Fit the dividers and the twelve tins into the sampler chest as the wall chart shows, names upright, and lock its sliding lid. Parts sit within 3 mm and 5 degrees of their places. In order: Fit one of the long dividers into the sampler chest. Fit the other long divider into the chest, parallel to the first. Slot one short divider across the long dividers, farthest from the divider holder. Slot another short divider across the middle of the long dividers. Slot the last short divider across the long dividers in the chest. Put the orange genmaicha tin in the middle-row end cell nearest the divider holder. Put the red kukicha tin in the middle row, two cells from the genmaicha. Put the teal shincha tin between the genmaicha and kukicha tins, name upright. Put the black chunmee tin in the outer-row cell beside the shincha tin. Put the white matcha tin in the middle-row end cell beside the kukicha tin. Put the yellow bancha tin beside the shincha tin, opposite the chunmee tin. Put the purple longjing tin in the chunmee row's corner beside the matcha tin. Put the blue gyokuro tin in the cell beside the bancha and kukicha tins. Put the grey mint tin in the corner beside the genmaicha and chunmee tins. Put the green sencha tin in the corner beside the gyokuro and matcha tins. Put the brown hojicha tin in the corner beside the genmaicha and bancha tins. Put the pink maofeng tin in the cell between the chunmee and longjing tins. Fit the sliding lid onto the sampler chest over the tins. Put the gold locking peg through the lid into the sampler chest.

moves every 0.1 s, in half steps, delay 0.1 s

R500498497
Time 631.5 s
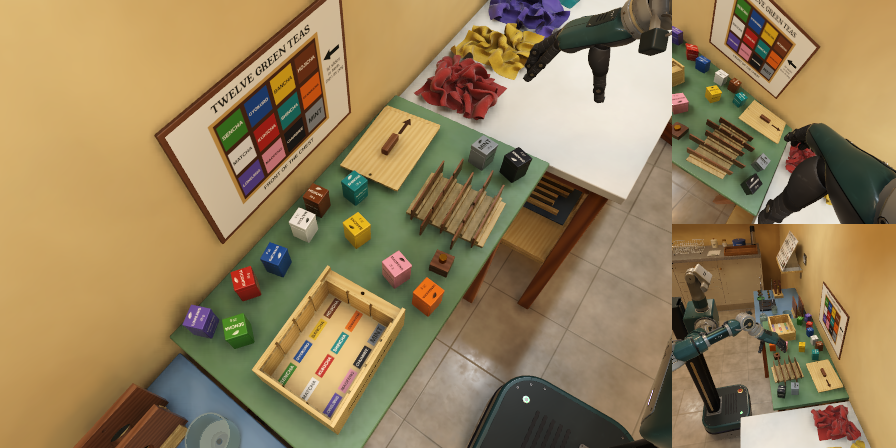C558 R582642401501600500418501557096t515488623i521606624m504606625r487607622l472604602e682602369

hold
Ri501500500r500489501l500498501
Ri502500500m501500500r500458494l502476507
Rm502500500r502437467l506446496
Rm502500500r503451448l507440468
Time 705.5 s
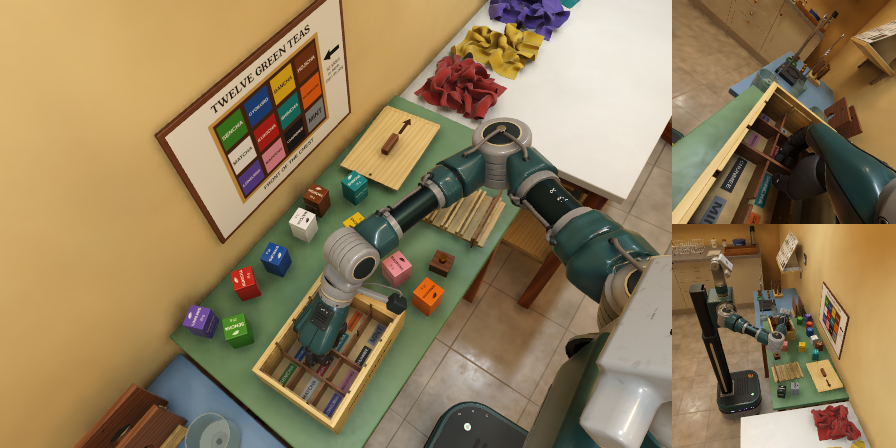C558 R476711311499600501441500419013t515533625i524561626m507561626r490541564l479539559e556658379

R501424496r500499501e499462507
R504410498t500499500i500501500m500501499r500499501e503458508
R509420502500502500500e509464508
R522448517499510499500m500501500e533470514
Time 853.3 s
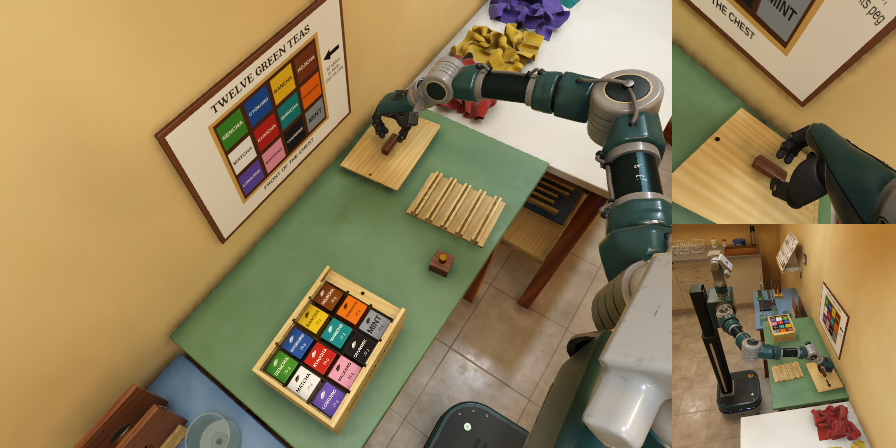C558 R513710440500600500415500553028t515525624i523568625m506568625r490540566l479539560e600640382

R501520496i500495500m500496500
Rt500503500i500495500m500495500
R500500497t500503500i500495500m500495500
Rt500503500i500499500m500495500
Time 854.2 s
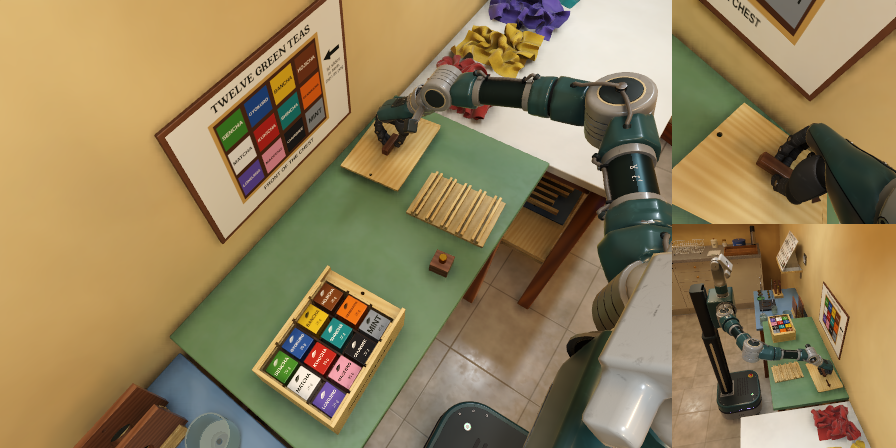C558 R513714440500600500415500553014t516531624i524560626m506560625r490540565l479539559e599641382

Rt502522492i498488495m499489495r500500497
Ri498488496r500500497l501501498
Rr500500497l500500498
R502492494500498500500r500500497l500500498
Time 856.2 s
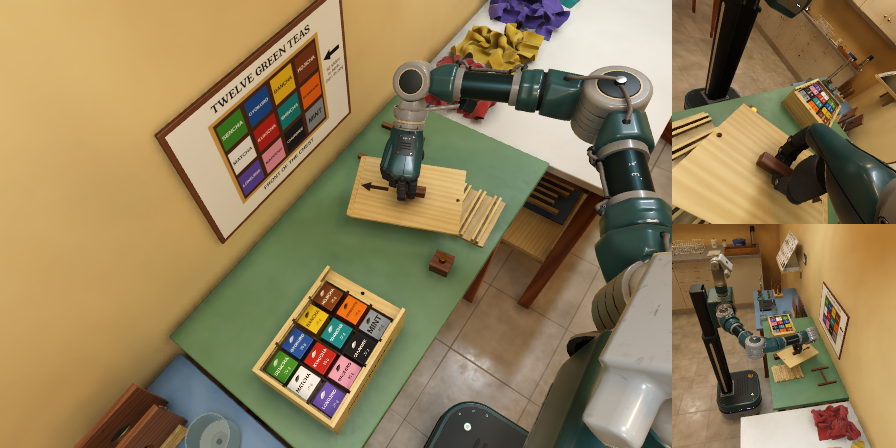C558 R518696388500600502486502401013t515532624i523559626m506560625r490543556l478541551e592638384

R483500423500396497500e415494502
R482500427501400496500
R482498433501408496500
R484498446500426497500e439490494
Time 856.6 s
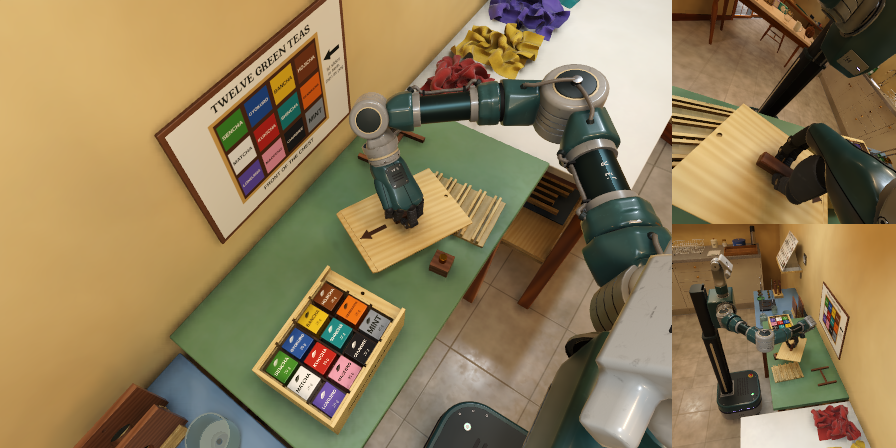C558 R515696373501600502554501416013t515532624i523559626m506560625r490543556l478541551e576637384

R489498461499448499500e453480493
R495498479500470500500e470480495
R498498490
R501498496500496500500
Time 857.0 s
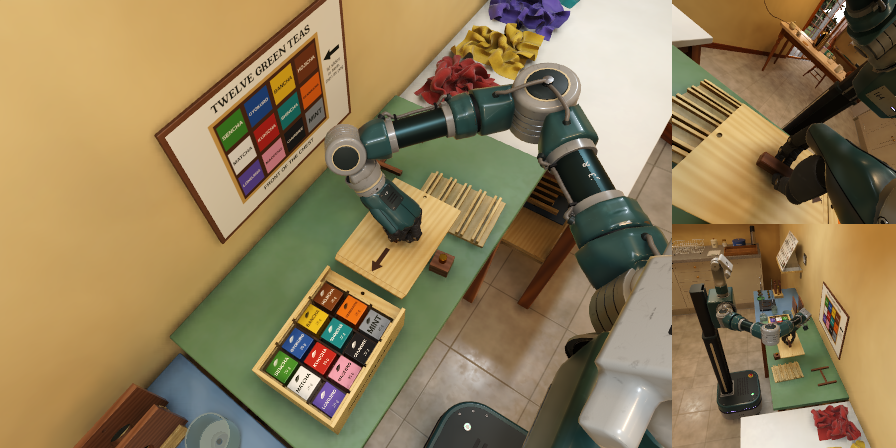C558 R512696365501600502583500444012t515532624i523559626m506560625r490543556l478541551e567634383

R501500496
hold
hold
hold
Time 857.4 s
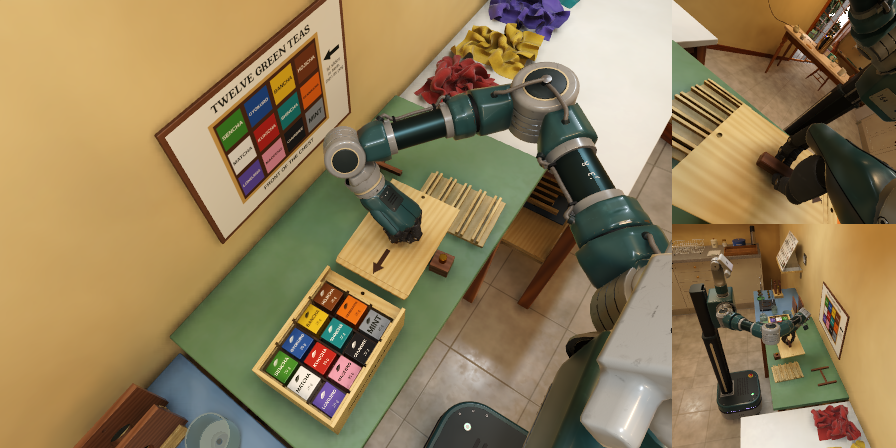C558 R512696365501600502584500446012t515532624i523559626m506560625r490543556l478541551e566634383

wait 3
R500498494501500499500
R498498490501500496500
R497498489
R497498489501502496500e487490496
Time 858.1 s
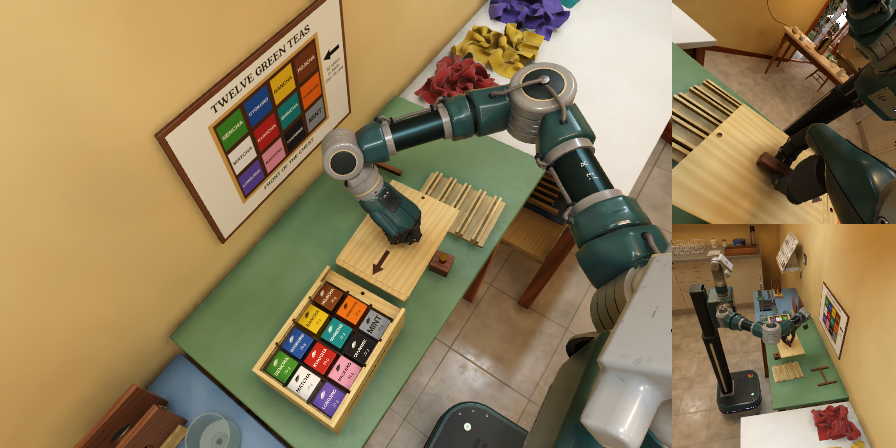C558 R512696364503600502584499446012t515532624i523559626m506560625r490543556l478541551e565634383

R494496486e486482495
R490496481e481480494
R487498478
R487502478
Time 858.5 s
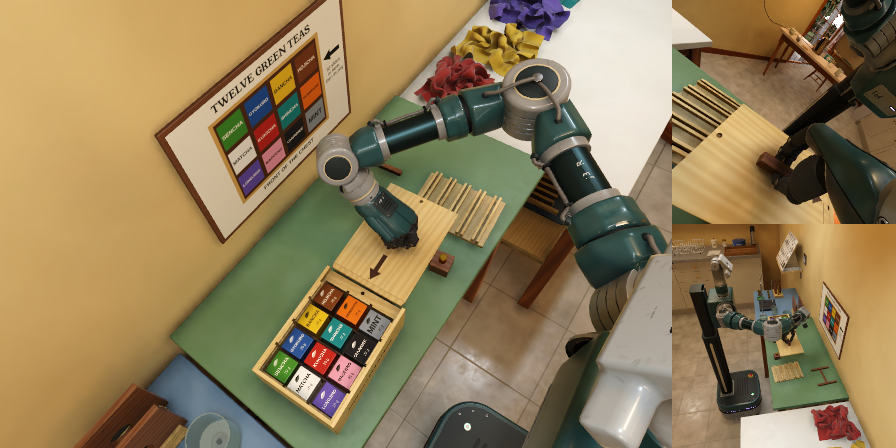C558 R510696362505600503583498445013t515532624i523559626m506560625r490543556l478541551e562631382

R487504478
R489504477
R490504478
R489502479
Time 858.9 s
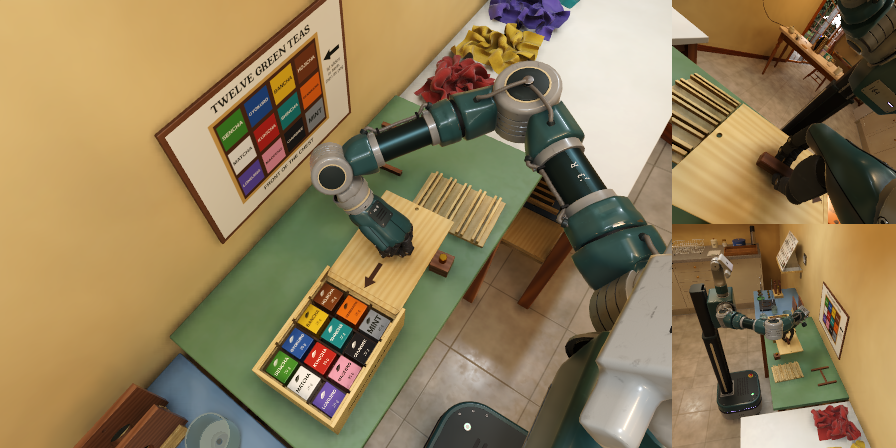C558 R508697358504600503583498445013t515532624i523559626m506560625r490543556l478541551e559631381

R489502482
R491500484
R492498482
R492498482
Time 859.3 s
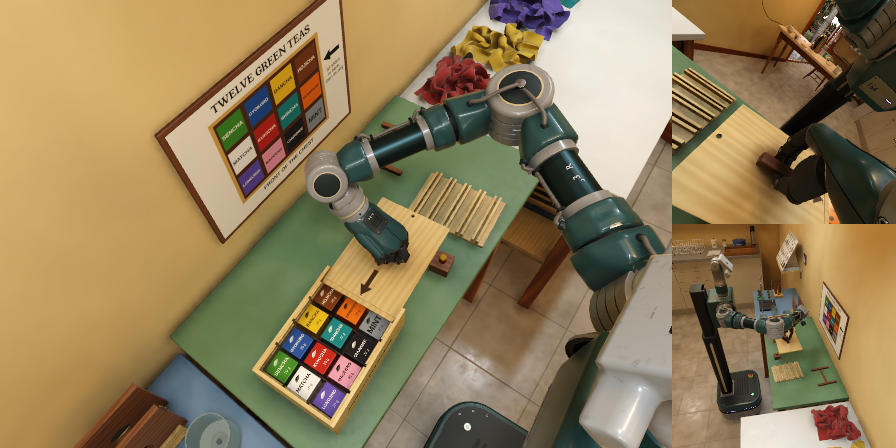C558 R506698355504600503583498445013t515532624i523559626m506560625r490543556l478541551e557632380

R492498485
R494498489
R498496493500500500500
hold
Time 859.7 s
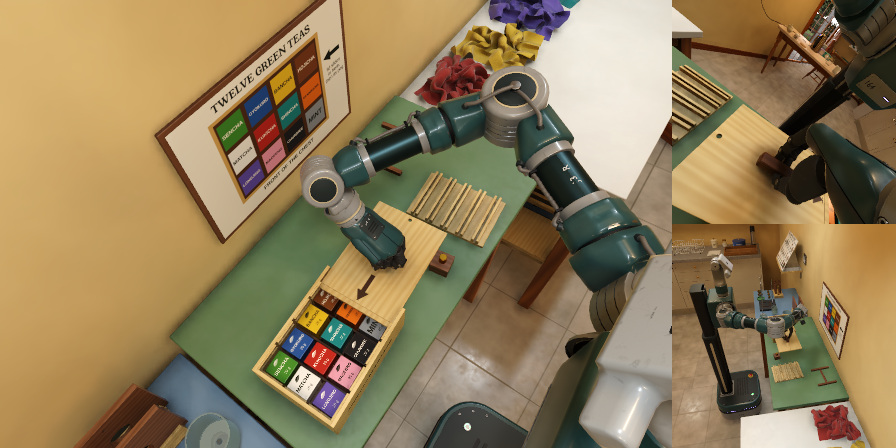C558 R504698352504600503583498445013t515532624i523559626m506560625r490543556l478541551e555632380

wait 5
R501500499
hold
hold
R500498497
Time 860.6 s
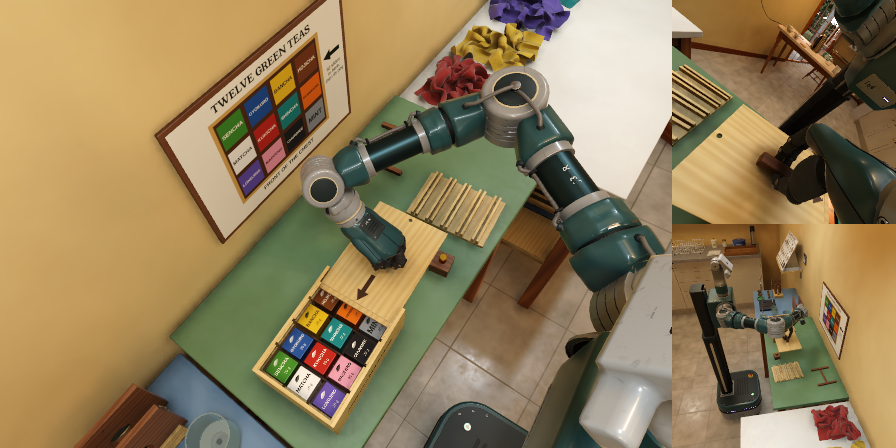C558 R504698352504600502583498445013t515532624i523559626m506560625r490543556l478541551e555632380

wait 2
R498498496
R497500492
R492500485
R489498479e484494494
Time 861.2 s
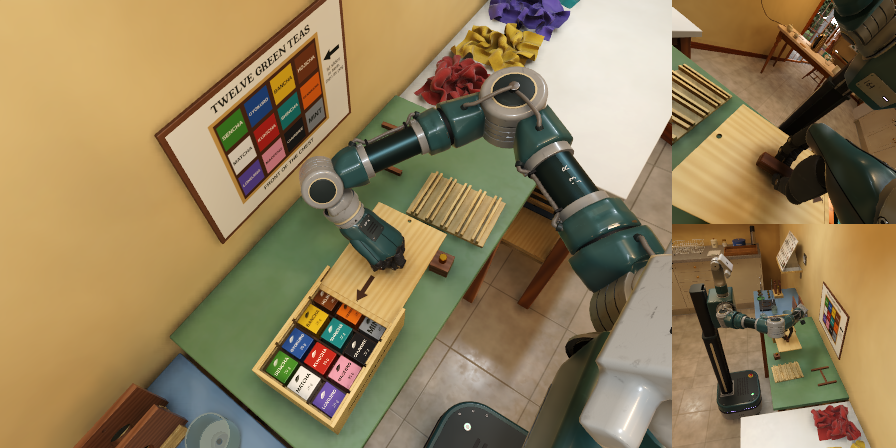C558 R504698352504600502583498445013t515532624i523559626m506560625r490543556l478541551e554632380

R483498471
R477498463
R473498458
R472498456
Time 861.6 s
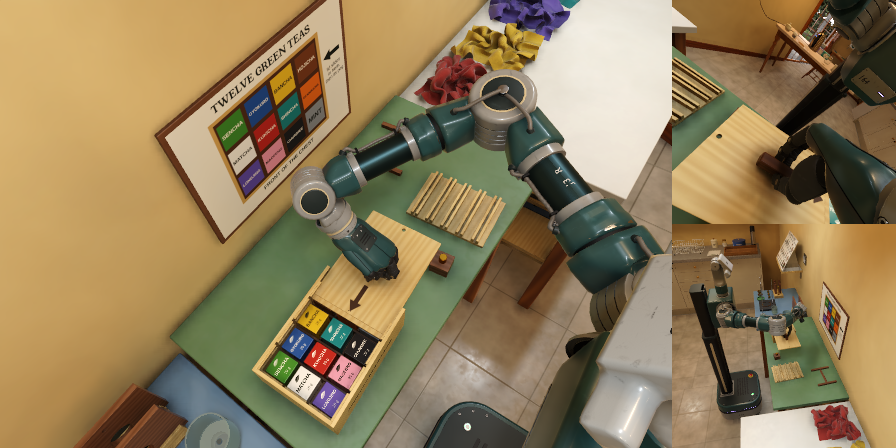C558 R500698346504600503583498445013t515532624i523559626m506560625r490543556l478541551e550632378

R473500455
R472500453e461500481
R472498453e463496481
R472498453e462500480
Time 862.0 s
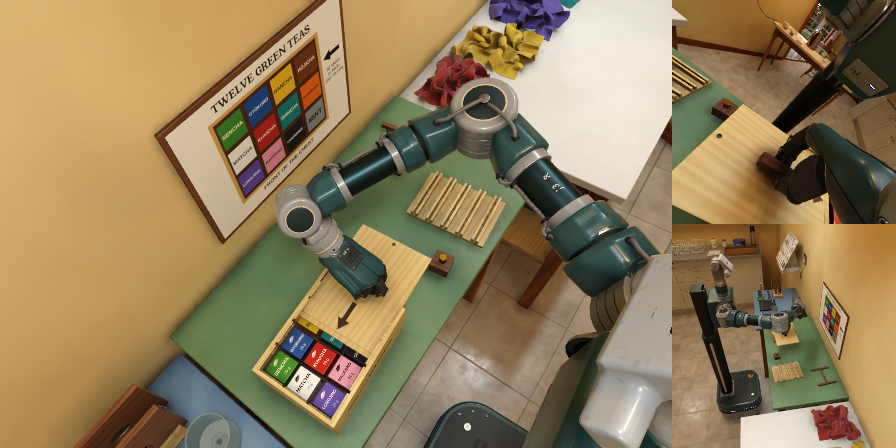C558 R494698337504600503583498445013t515532624i523559626m506560625r490543556l478541551e542632375

R473500455e466504481
R473500455e463506478
R472498453e465500477
R472500453
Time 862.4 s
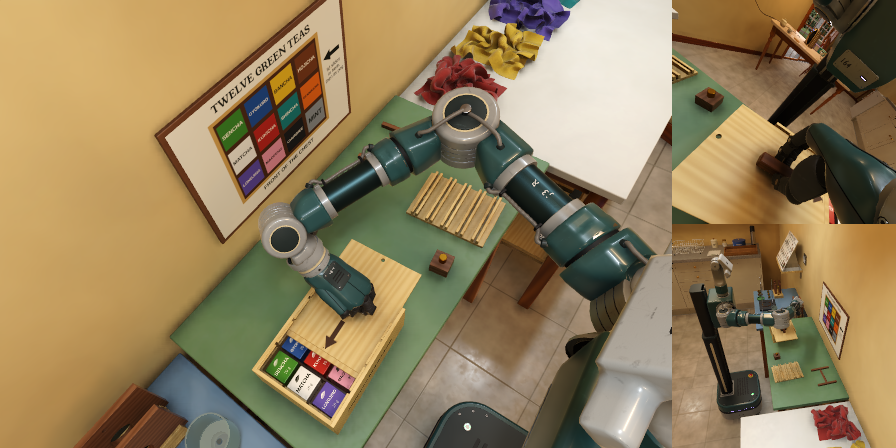C558 R488698329504600503583498445012t515532624i523559626m506560625r490543556l478541551e535632371

R472500453
R473500455499500501500
R472500456
R475500459
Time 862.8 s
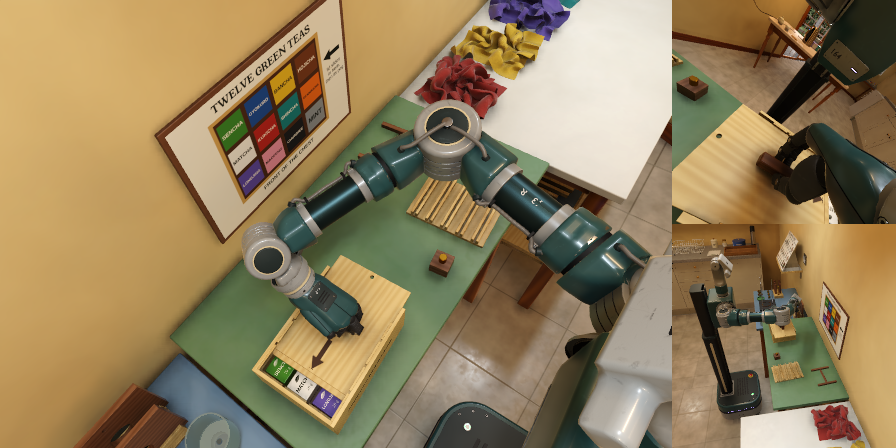C558 R483698320504600502583498445012t515532624i523559626m506560625r490543556l478541551e528633366

R480500466t503521493m499489495e475498477
R484500473
R491500484
R495500490
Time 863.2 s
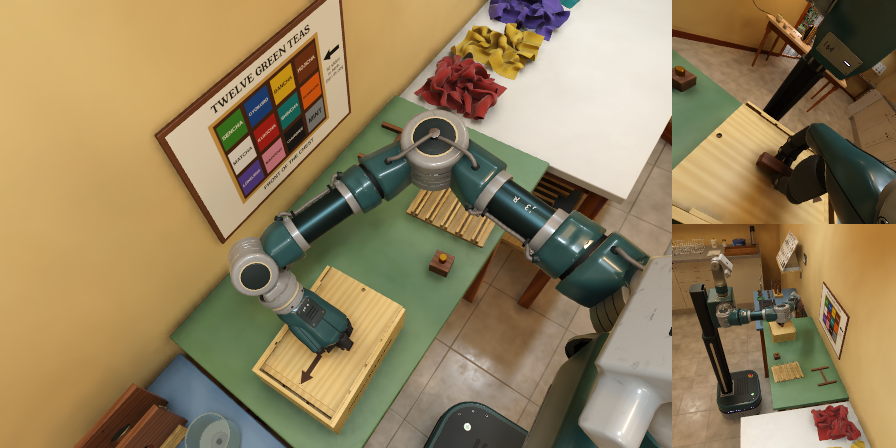C558 R478698314504600502583498445013t516532624i523559626m506559625r490543556l478541551e523633361

R498500496
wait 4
R501500496
hold
hold
R501500496t502516495i499491497m499492497
Rt500506499i500497499m500497499
Rt500499500i500501500m500501500
Rt500499500i499502500
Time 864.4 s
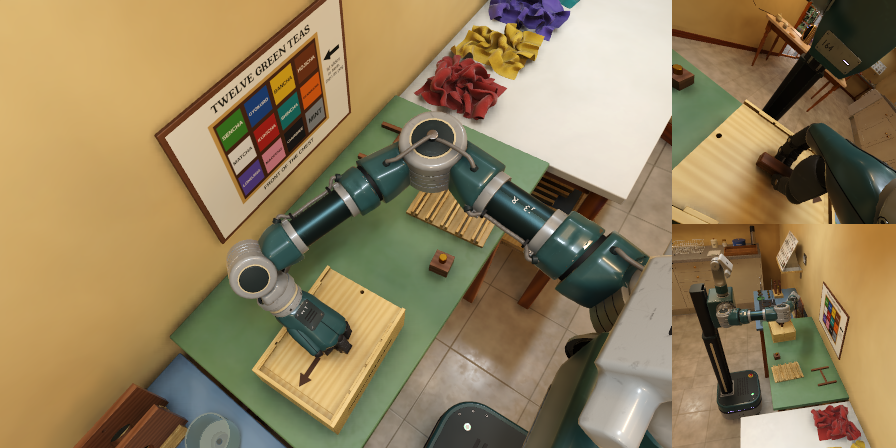C558 R478698314504600502583498445014t516530624i524559626m506560625r490543556l478541551e522633360

Rt500499500i499502500m500502500
Rt500498500i500502500m500503500
Rt500495500i500507500m500506500r500499501l500499501
Rt500495500i500507500m500506500r500499502
Rt500498500r500498506l501498505
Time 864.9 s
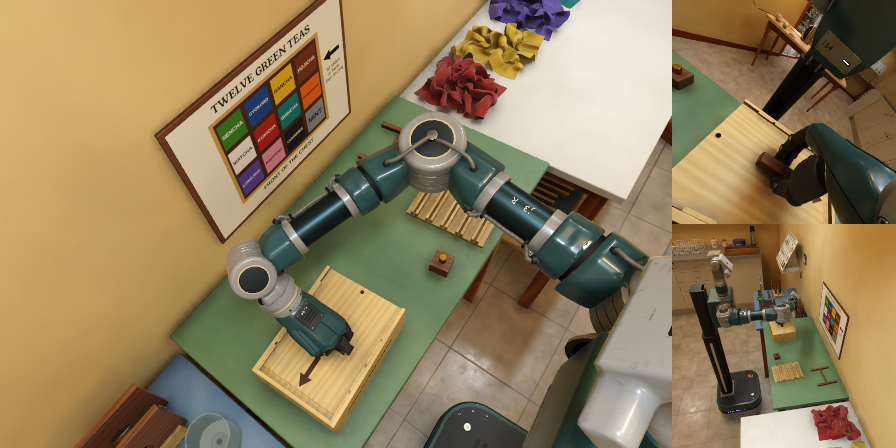C558 R478698313504600502583498445024t515526625i523565626m506565625r490543556l478541551e522633360

R501498499m500502500r500499504l501499504
R501488499r500499507
R500476497r500499505l500500502
R500470497r500499503
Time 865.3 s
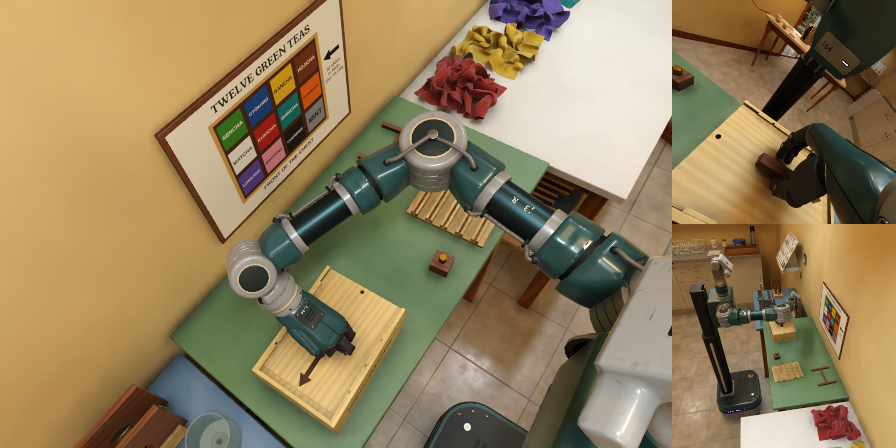C558 R478697314504600502583498445028t515525625i523569626m506568625r490541563l478539556e522633361

R503472497r500500501l500500502
R512480505500510500500r500500501
R522490514500522500500l501500502
R543498533501542501500e570490554
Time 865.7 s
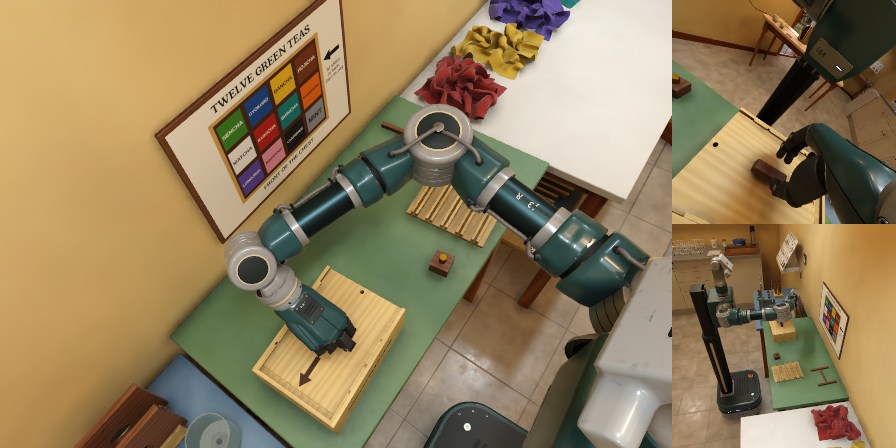C558 R479692314504600502581498441028t515525625i523569626m506568625r490540566l478539558e524631362

R565500550501564501500e606488573
R584500565503584503500l500500501e651490586
R595500574502594504500e683496580
R601498576500598503500e706506563
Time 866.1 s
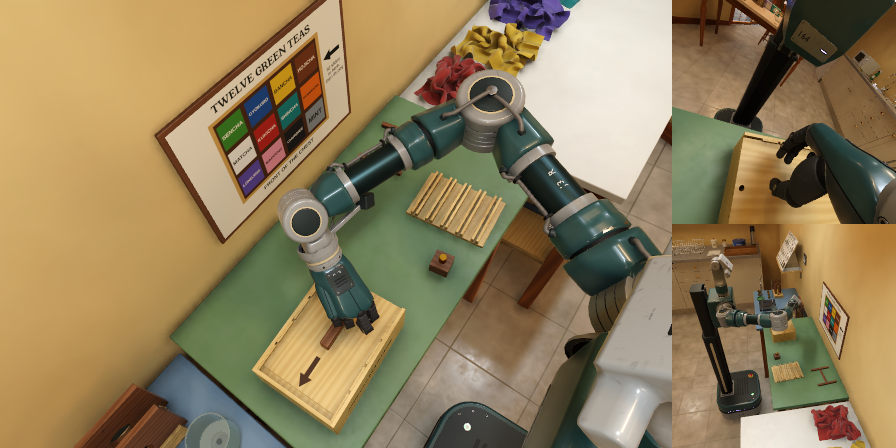C558 R493692325503600502546501411028t515525625i523569626m506568625r490540566l479539559e544629375

R602498578500600503500e716512537
R602500578500600503500e720518509
R601500576500600503500
R598508574499598501500
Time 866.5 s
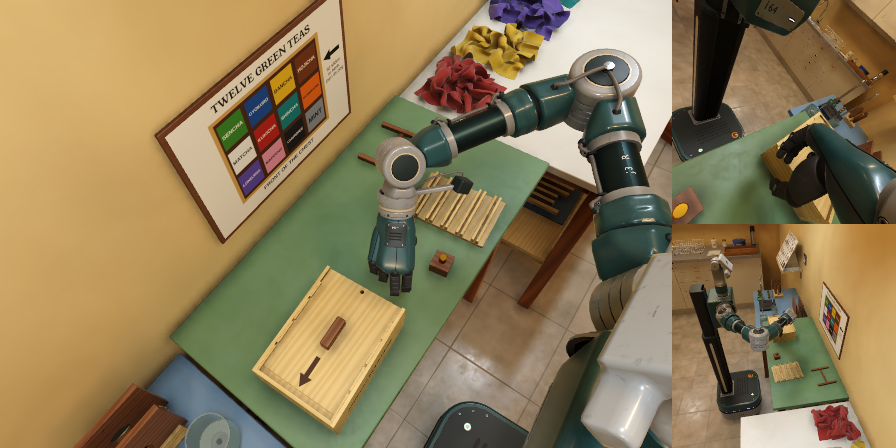C558 R513692341501600501478501402028t516525625i523569626m506568625r490540566l479539560e587630384

R595522571499594501500
R580542561500578500500
R561560546500560500500
R536556526500536500500
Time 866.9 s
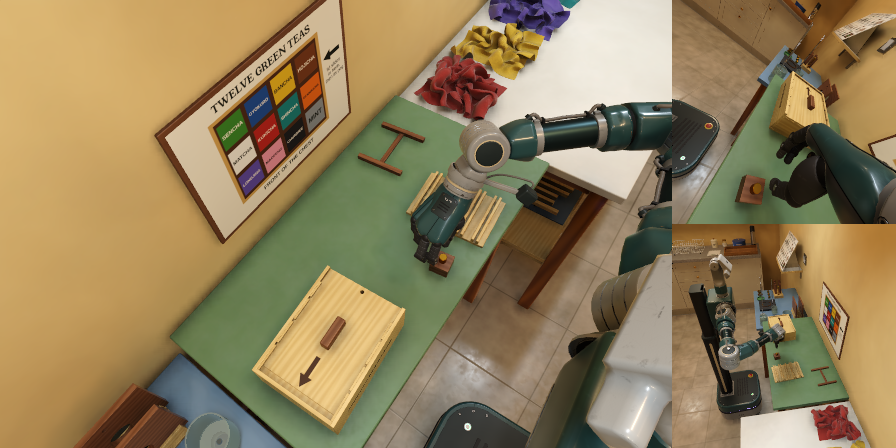C558 R531698354500600500426500432028t516525625i523569626m506568625r490540566l479539560e624641372

R516538512500518500500
R506518502
hold
hold
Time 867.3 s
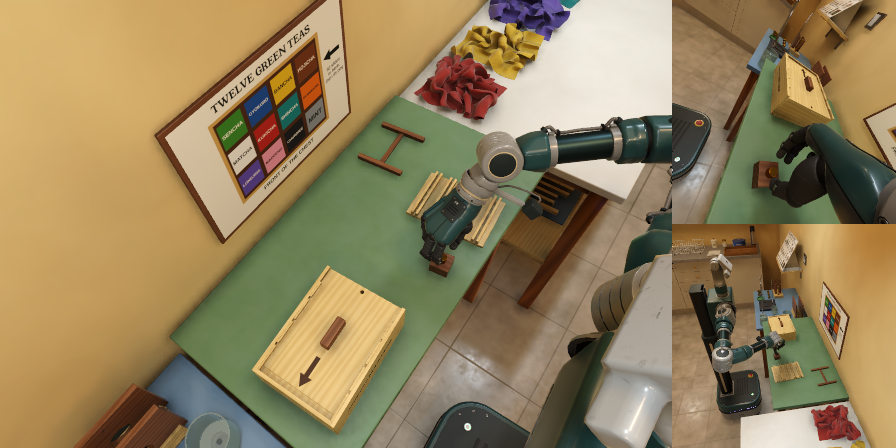C558 R534705357500600499419499442028t515525625i523569626m506568625r490540566l479539560e632643367

hold
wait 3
R497504497
R497512497
R497524497501500499500
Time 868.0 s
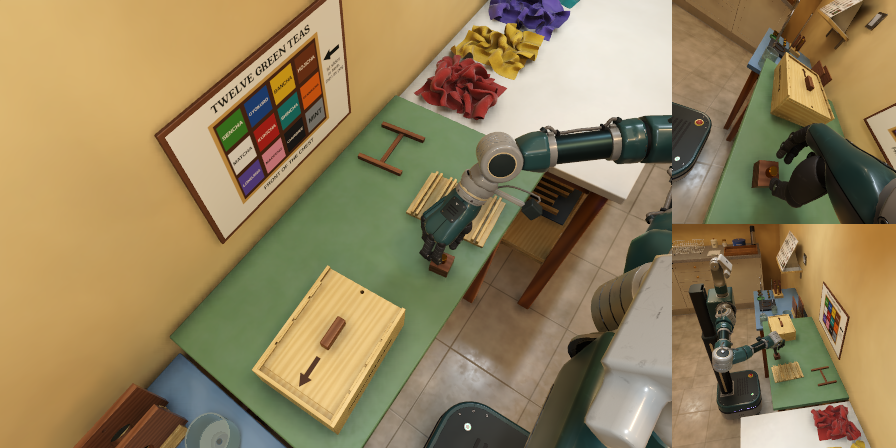C558 R534706357500600499419500442028t515525625i523569626m506568625r490540566l479539560e632643367

R500532497t500503500i500496500m500497500
R500528497t500506500i500494500m500495500
R500518497i500494500m500495500
R500508497t499505500i500493500m500495500
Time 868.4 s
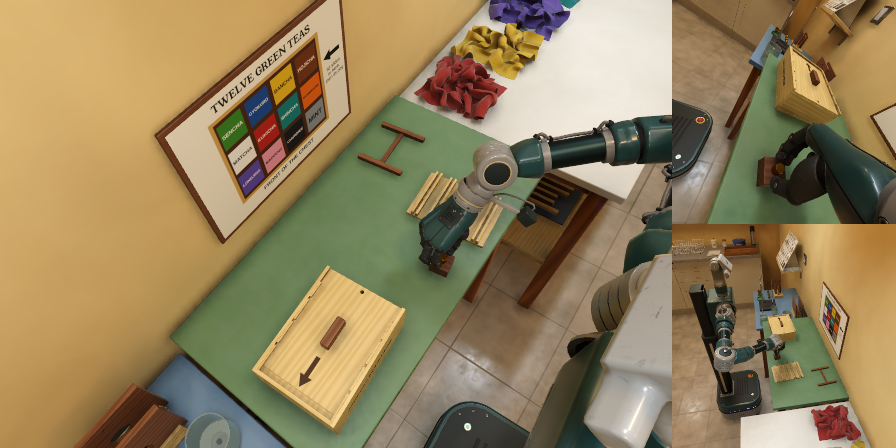C558 R534711357501600500419500442020t516529625i523564626m506565625r490540566l479539560e630643369

Rt499505500i500493500m500495500
Rt500505500i500493500m500495500
Rt500503500i500492499m500495500
Rt500500499i500497499m500495500
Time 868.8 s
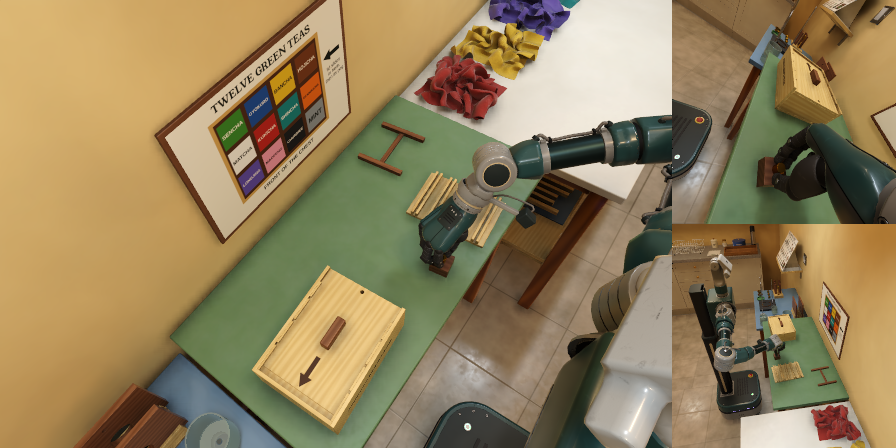C558 R534712357500600500419500442011t515533625i524559627m506558626r490540566l479539560e630643369

Rm500494499
Rt501505499i499495499m500499499
Rt501510498i499493498m500499499r500500498l500500499
Rr500500497l501500497
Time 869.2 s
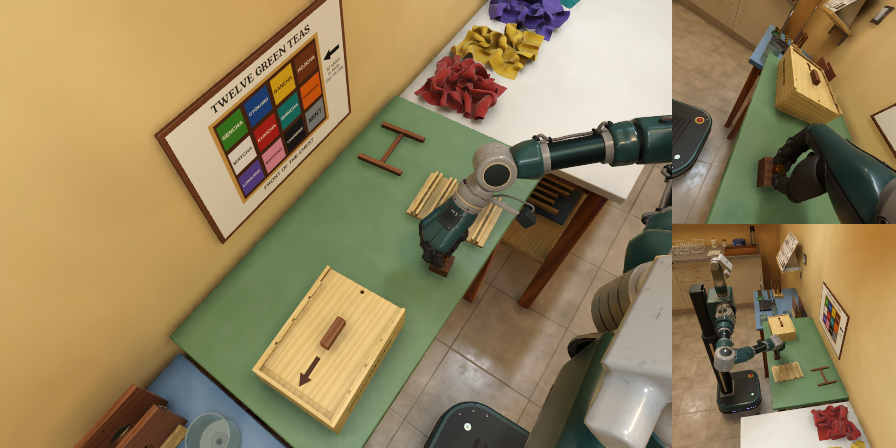C558 R534712357500600500419500442009t515532625i524557627m506555625r490540566l479539560e630643369

Rm500498499r500500497
Rr500500497l501500497
Rr500500497
hold
